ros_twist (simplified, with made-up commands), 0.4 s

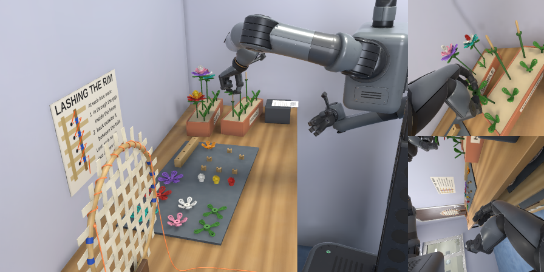R 217 -57 941, -34 83 44, 64 55 -53, 50, tips 17 13 124, 27 79 125, 6 80 125, -16 80 121. L 578 6 1024, 0 1 -100, -96 29 0, 4, tips 17 -31 107, 25 -58 108, 6 -45 63, -14 -43 57. Base. Camera -25 1328 1491, 45 -79 -41, -88 -47 -5

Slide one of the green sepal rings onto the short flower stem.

right_twist: {linear: {x: 0.000, y: 0.000, z: 0.000}, angular: {x: 0.00, y: 0.00, z: 0.00}}
right_gripper: {position: 0.050}
right_thumb: {thumb_x: 0.000, thumb_y: 0.000, thumb_z: 0.000}
right_index: {index_x: 0.000, index_y: 0.000, index_z: 0.000}
right_middle: {middle_x: 0.000, middle_y: 0.000, middle_z: 0.000}
right_ring: {ring_x: 0.000, ring_y: 0.000, ring_z: 0.000}
left_twist: {linear: {x: -0.002, y: 0.001, z: -0.019}, angular: {x: 0.00, y: 0.00, z: 0.00}}
left_gripper: {position: 0.000}
left_thumb: {thumb_x: 0.000, thumb_y: 0.000, thumb_z: 0.000}
left_index: {index_x: 0.000, index_y: 0.000, index_z: 0.000}
left_middle: {middle_x: 0.000, middle_y: 0.000, middle_z: 0.000}
left_ring: {ring_x: 0.000, ring_y: 0.000, ring_z: 0.000}
cmd_vel: {linear: {x: 0.000, y: 0.000}, angular: {z: 0.000}}
